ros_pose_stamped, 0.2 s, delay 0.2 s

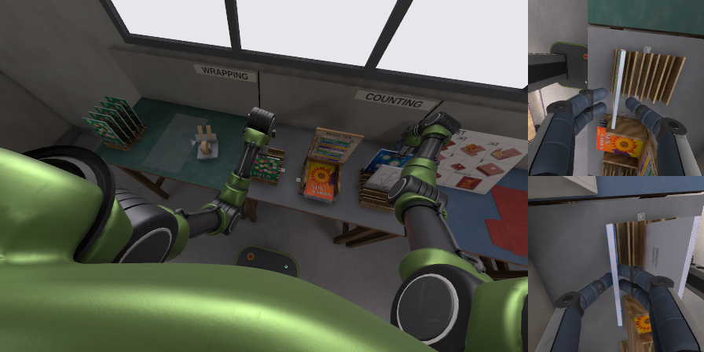R 729 -474 996, -12 1 -99, -99 -1 12, 2, tips 0 -10 145, 12 9 147, -12 9 146. L 551 132 1037, -12 0 -99, 99 3 -12, 25, tips 0 22 146, 12 -20 147, -12 -20 146. Base. Camera 97 15 1693, 45 12 -88, 25 -97 0
right_pose: {position: {x: 0.7289, y: -0.4735, z: 0.9958}, orientation: {x: 0.707, y: -0.704, z: -0.048, w: 0.040}}
right_gripper: {position: 0.0021}
right_thumb: {thumb_x: 0.0000, thumb_y: -0.0098, thumb_z: 0.1450}
right_index: {index_x: 0.0115, index_y: 0.0093, index_z: 0.1467}
right_middle: {middle_x: -0.0115, middle_y: 0.0094, middle_z: 0.1464}
left_pose: {position: {x: 0.5511, y: 0.1322, z: 1.0374}, orientation: {x: -0.696, y: -0.715, z: 0.044, w: 0.044}}
left_gripper: {position: 0.0249}
left_thumb: {thumb_x: 0.0000, thumb_y: 0.0218, thumb_z: 0.1459}
left_index: {index_x: 0.0115, index_y: -0.0200, index_z: 0.1466}
left_middle: {middle_x: -0.0115, middle_y: -0.0203, middle_z: 0.1464}
base: {forward: 0.0000, left: 0.0000, turn_left: 0.000}

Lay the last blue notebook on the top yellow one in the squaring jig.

right_pose: {position: {x: 0.7205, y: -0.4598, z: 1.0542}, orientation: {x: 0.742, y: -0.668, z: -0.027, w: 0.038}}
right_gripper: {position: 0.0000}
right_thumb: {thumb_x: 0.0000, thumb_y: 0.0202, thumb_z: 0.1264}
right_index: {index_x: 0.0115, index_y: -0.0165, index_z: 0.1328}
right_middle: {middle_x: -0.0115, middle_y: -0.0132, middle_z: 0.1337}
left_pose: {position: {x: 0.5513, y: 0.1320, z: 1.0375}, orientation: {x: -0.696, y: -0.715, z: 0.044, w: 0.044}}
left_gripper: {position: 0.0250}
left_thumb: {thumb_x: 0.0000, thumb_y: 0.0216, thumb_z: 0.1458}
left_index: {index_x: 0.0115, index_y: -0.0196, index_z: 0.1461}
left_middle: {middle_x: -0.0115, middle_y: -0.0204, middle_z: 0.1464}
base: {forward: 0.0000, left: -0.0002, turn_left: 0.000}
